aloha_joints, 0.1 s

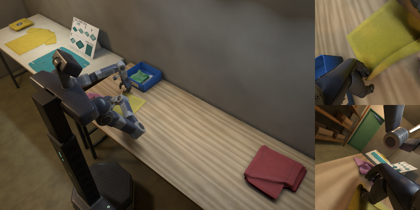R joints 16 38 -80 84 86 -49 -59, 323 173 832, -9 39 -92, -21 89 40, 38, tips 15 20 124, 21 74 125, 4 73 125, -13 74 122, -28 76 109. L joints 25 59 -61 61 52 -94 -52, 549 209 841, -12 53 -84, -19 82 54, 29, tips 15 -24 124, 21 -68 126, 4 -69 125, -13 -70 121, -28 -72 109. Torso joints 574. Base. Camera -460 -1228 2305, 50 52 -69, 68 -73 -6
[0.443, 1.031, -1.063, 1.060, 0.912, -1.635, -0.908, 0.30, 0.015, -0.024, 0.124, 0.021, -0.068, 0.126, 0.004, -0.069, 0.125, -0.013, -0.070, 0.121, -0.028, -0.072, 0.109, 0.275, 0.665, -1.401, 1.461, 1.497, -0.853, -1.036, 0.40, 0.015, 0.020, 0.124, 0.021, 0.074, 0.125, 0.004, 0.073, 0.125, -0.013, 0.074, 0.122, -0.028, 0.076, 0.109, 0.574, 0.000, 0.000, 0.000]

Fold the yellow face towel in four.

[0.444, 1.028, -1.065, 1.056, 0.910, -1.629, -0.912, 0.22, 0.015, -0.028, 0.124, 0.021, -0.062, 0.126, 0.004, -0.064, 0.125, -0.013, -0.066, 0.121, -0.028, -0.067, 0.109, 0.275, 0.663, -1.401, 1.461, 1.497, -0.852, -1.037, 0.32, 0.015, 0.023, 0.124, 0.021, 0.069, 0.125, 0.004, 0.068, 0.125, -0.013, 0.068, 0.122, -0.028, 0.070, 0.109, 0.574, 0.000, 0.000, 0.000]
